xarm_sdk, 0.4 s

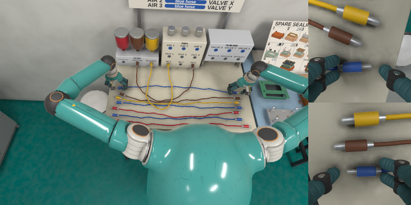R 467 -298 18, 10 5 -99, 2 100 5, 53, tips 0 -36 145, 12 34 147, -12 36 147. L 481 384 20, 12 -5 -99, 1 100 -5, 53, tips 0 35 146, 12 -34 147, -12 -35 147. Base. Camera -169 184 951, 51 -1 -86, 2 -100 2
right.set_servo_cartesian([467.3, -297.9, 18.4, 177.2, 5.8, 178.7])
right.set_gripper_position(360)
right.move_thumb(0.0, -35.7, 145.1)
right.move_index(11.5, 34.0, 146.5)
right.move_middle(-11.5, 35.6, 146.5)
left.set_servo_cartesian([480.5, 383.7, 19.7, -176.9, 7.0, 179.7])
left.set_gripper_position(356)
left.move_thumb(0.0, 35.1, 145.8)
left.move_index(11.5, -34.5, 146.6)
left.move_middle(-11.5, -35.1, 146.7)
base.move(0.0, 0.0, 0.0)

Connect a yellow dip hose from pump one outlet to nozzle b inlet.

right.set_servo_cartesian([467.4, -297.7, 38.2, 177.2, 5.8, 178.7])
right.set_gripper_position(361)
right.move_thumb(0.0, -35.6, 145.2)
right.move_index(11.5, 34.4, 146.5)
right.move_middle(-11.5, 35.3, 146.6)
left.set_servo_cartesian([480.3, 384.2, 39.6, -176.9, 7.0, 179.7])
left.set_gripper_position(358)
left.move_thumb(0.0, 35.0, 145.8)
left.move_index(11.5, -34.1, 146.7)
left.move_middle(-11.5, -34.8, 146.8)
